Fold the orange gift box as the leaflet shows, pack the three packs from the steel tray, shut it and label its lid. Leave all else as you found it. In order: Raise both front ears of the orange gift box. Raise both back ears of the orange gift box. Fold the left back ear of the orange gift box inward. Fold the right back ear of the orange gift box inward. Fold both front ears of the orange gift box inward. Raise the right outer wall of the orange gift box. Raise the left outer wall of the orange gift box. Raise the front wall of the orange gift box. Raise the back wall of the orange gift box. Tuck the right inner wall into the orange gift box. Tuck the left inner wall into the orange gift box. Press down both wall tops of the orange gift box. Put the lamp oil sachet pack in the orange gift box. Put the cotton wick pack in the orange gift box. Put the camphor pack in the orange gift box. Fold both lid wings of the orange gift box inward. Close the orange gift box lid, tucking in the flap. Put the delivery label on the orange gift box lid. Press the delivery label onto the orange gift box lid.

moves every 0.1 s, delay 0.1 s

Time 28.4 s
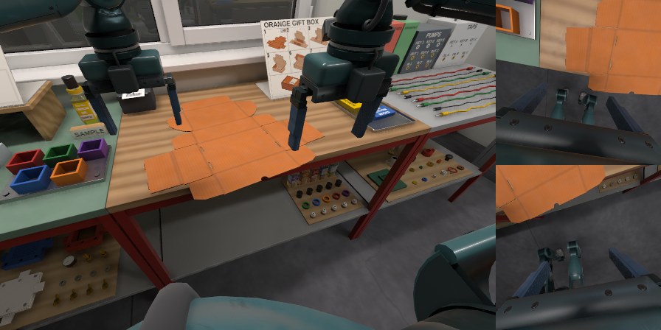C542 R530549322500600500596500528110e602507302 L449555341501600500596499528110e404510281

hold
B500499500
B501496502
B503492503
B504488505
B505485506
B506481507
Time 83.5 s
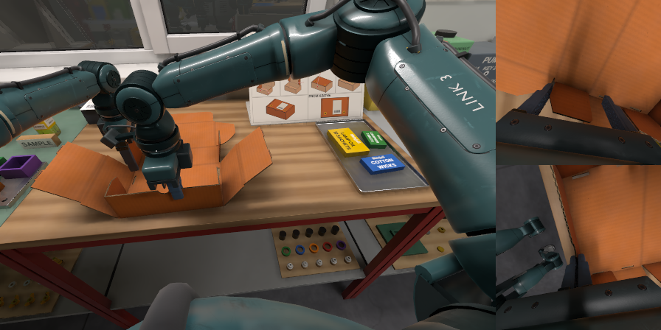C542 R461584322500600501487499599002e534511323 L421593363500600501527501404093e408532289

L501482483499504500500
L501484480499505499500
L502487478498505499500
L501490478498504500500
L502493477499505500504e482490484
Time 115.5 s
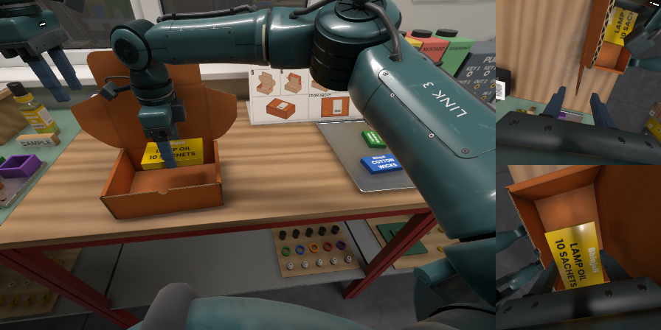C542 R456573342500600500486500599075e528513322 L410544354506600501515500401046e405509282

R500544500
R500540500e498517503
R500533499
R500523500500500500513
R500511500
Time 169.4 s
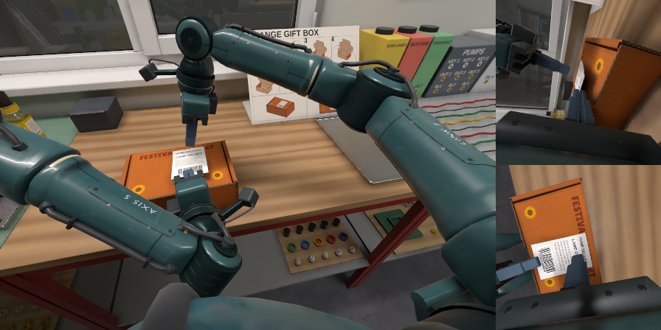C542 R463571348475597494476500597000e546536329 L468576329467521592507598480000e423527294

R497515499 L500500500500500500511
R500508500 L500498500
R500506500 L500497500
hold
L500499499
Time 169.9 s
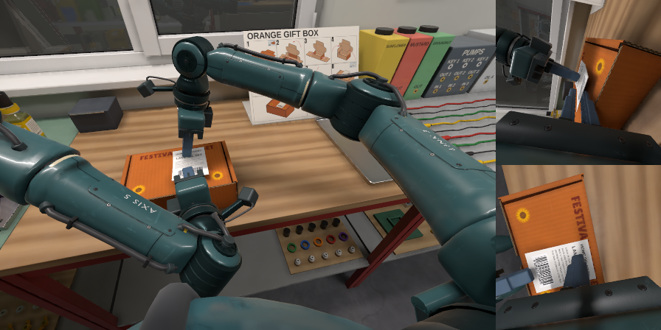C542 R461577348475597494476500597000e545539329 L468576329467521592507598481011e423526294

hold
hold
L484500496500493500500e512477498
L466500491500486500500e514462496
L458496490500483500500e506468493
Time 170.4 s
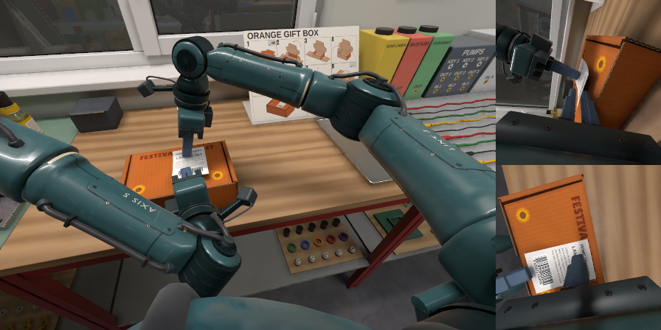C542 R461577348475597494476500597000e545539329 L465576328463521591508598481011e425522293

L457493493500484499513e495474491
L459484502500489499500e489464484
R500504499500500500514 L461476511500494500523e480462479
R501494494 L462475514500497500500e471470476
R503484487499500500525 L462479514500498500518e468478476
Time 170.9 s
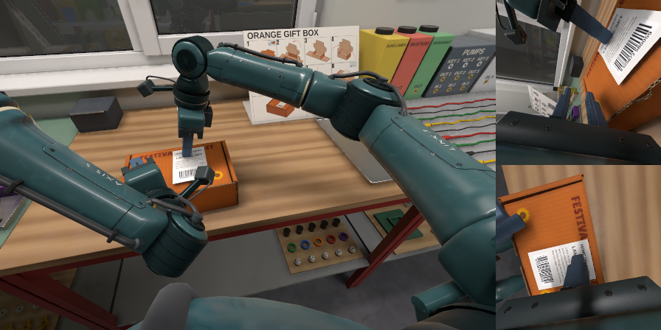C542 R461577347475597494476499597002e545539329 L443569327444520580512598483032e421503286

R507485474 L463483512e469483476
R509498465 L464486510500500500518e472486476
R507512475 L465488510e469492475
R503519489 L464488510500500500518e462502475
R500514497 L463488511e458511474
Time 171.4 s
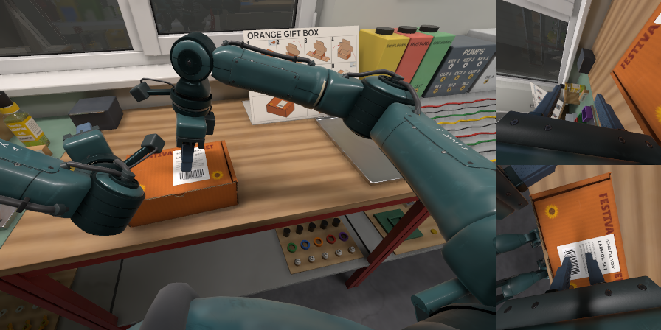C542 R464575335475597494476500597027e551539329 L423559334443521579512598483064e404495273

R501501500 L466489510e461515475
R503483501 L479494505e477511484
R508464502500500500514 Le493504494
R522462504
R537472507500500500522
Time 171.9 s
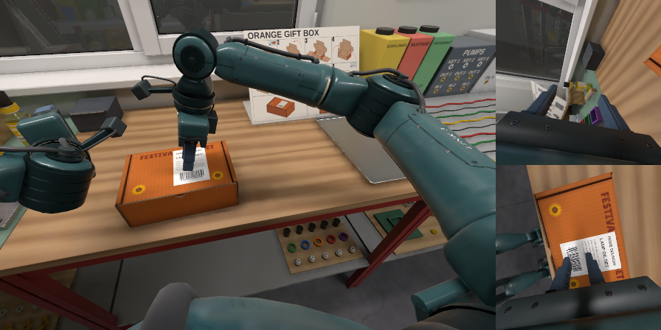C542 R466570334475597494476500597031e552536329 L409555338443521579512598483077e389500263

R543479509e536491496 L500500501
R545481509499500500516e537492494
R546482508e536494492
R546483508500500499515e535494490
R546482508500500499500
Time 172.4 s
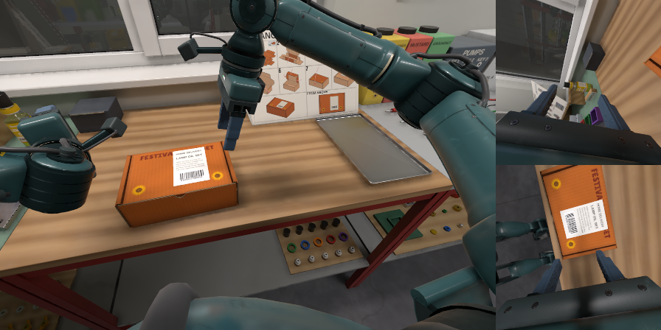C542 R489557339474596494476500597065e571532326 L409555338443521579512598484077e389500263

R542483508
R526490505
R508497502
hold
hold
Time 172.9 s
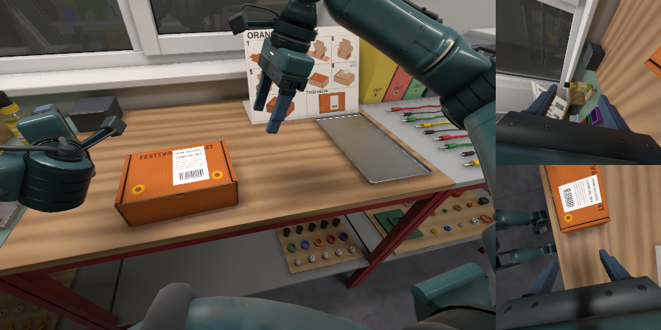C542 R506550342475597494476500597077e583530321 L409555338443521579512598484077e389499263

hold
hold
hold
hold
hold
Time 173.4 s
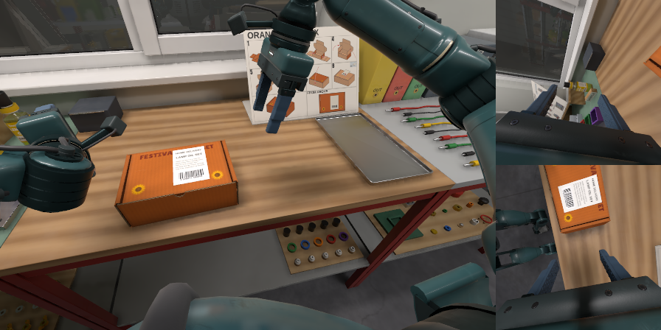C542 R506550342475597494476500597077e583530321 L409555338443521579512598484077e389499263

hold
hold
hold
hold
hold
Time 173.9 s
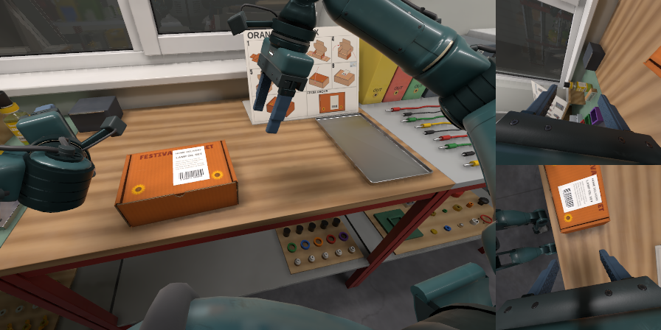C542 R506550342475597494476500597077e583530321 L409555338443521579512598484077e389499263

done
